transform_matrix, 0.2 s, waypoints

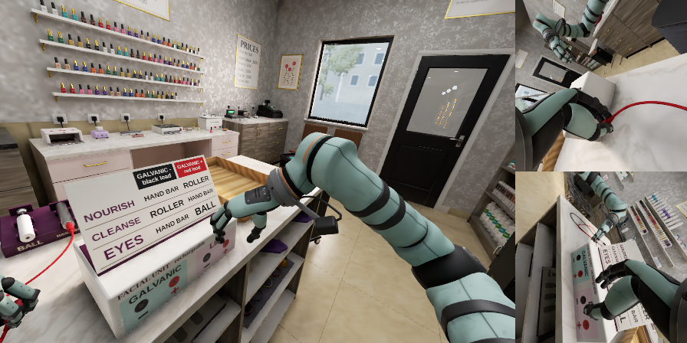R 503 -122 1042, 25 7 -97, 24 96 13, 39, tips 12 13 105, 20 65 105, 5 65 105. L 516 201 955, 24 -13 -96, -2 99 -14, 5, tips 13 -30 104, 22 -46 105, 6 -49 106. Base. Camera 234 -33 1281, 86 -37 -36, -36 -93 10
right matrix: -0.938 0.242 0.249 0.503 0.267 0.961 0.071 -0.122 -0.222 0.133 -0.966 1.042; gripper: 0.039; thumb: 0.012 0.013 0.105; index: 0.020 0.065 0.105; middle: 0.005 0.065 0.105
left matrix: -0.971 -0.023 0.240 0.516 -0.056 0.990 -0.130 0.201 -0.234 -0.140 -0.962 0.955; gripper: 0.005; thumb: 0.013 -0.030 0.104; index: 0.022 -0.046 0.105; middle: 0.006 -0.049 0.106
base: 0.000 0.000 0.000

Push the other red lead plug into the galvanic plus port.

right matrix: -0.938 0.242 0.249 0.502 0.267 0.961 0.071 -0.122 -0.222 0.133 -0.966 1.042; thumb: 0.013 0.013 0.105
left matrix: -0.971 -0.014 0.241 0.512 -0.045 0.991 -0.124 0.204 -0.237 -0.132 -0.963 0.956; gripper: 0.000; thumb: 0.018 -0.059 0.089; index: 0.017 -0.033 0.099; middle: 0.005 -0.037 0.100
base: 0.004 -0.005 0.005
